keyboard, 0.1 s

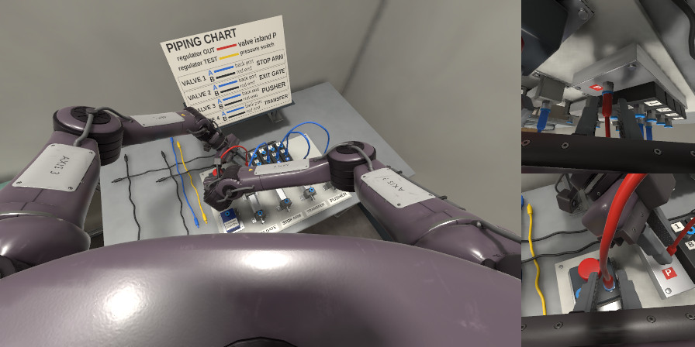R -145 651 336, -12 70 70, 99 0 17, 24. L -64 669 401, 67 70 -25, 35 -1 94, 24. Base. Head 0 62. Camera 1565, 0 88 47, 100 0 0

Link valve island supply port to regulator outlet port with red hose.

R> r1 s1 L> a2 r2 w1
